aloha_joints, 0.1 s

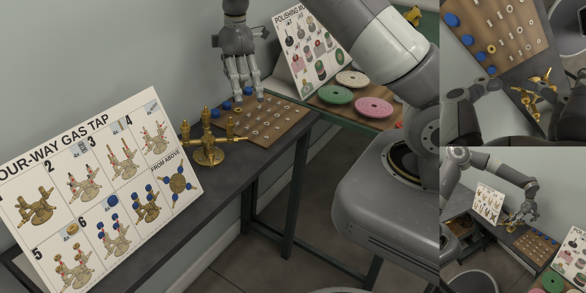R joints -18 47 -52 93 -119 -73 9, 614 -174 164, -2 1 -100, -82 57 2, 36, tips 0 -31 158, 30 124 157, 0 28 160, -30 124 157. Torso joints 755. Base. Camera 8 666 727, 49 -62 -61, -79 -62 0
[-0.313, 0.820, -0.906, 1.629, -2.074, -1.273, 0.149, 0.23, 0.000, -0.031, 0.158, 0.030, 0.124, 0.157, 0.000, 0.028, 0.160, -0.030, 0.124, 0.157, 0.755, 0.000, 0.000, 0.000]

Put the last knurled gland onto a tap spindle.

[-0.282, 0.846, -0.913, 1.604, -2.045, -1.288, 0.261, 0.23, 0.000, -0.031, 0.158, 0.030, 0.124, 0.157, 0.000, 0.028, 0.160, -0.030, 0.124, 0.157, 0.755, 0.000, 0.000, 0.000]
